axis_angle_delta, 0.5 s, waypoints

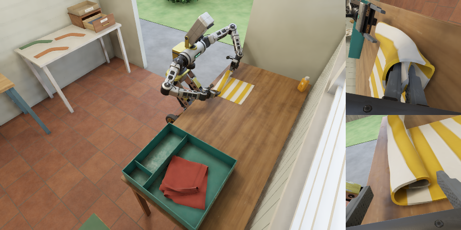R 384 -157 38, -1 93 -37, 100 1 -1, 100. L 381 122 47, 2 -92 -40, -15 39 -91, 8. Base. Camera 944 -1368 1180, -44 51 -74, 79 61 -5

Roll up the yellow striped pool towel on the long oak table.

right position: -0.1 3.7 -1.0
left position: 0.0 0.0 0.0; gripper: 0.7
base: 0.0 0.0 0.0
